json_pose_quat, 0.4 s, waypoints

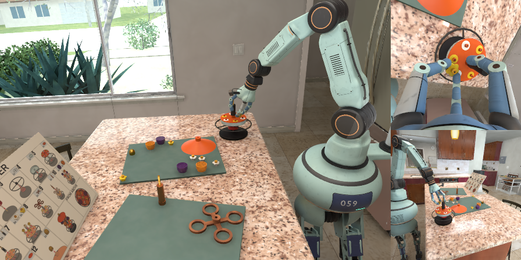R -354 -380 1063, -25 -35 -90, -97 13 21, 36, tips 0 -19 147, 27 16 146, -22 15 149. Base. Camera 962 -527 1590, -91 -4 -42, -2 100 -6
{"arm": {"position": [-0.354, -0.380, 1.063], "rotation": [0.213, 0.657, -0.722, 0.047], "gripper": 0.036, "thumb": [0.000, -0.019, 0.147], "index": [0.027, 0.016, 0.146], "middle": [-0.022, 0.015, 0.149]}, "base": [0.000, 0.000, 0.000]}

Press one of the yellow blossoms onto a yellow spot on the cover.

{"arm": {"position": [-0.356, -0.384, 1.061], "rotation": [0.214, 0.658, -0.721, 0.037], "gripper": 0.021, "thumb": [0.000, -0.014, 0.145], "middle": [-0.017, 0.009, 0.147]}}
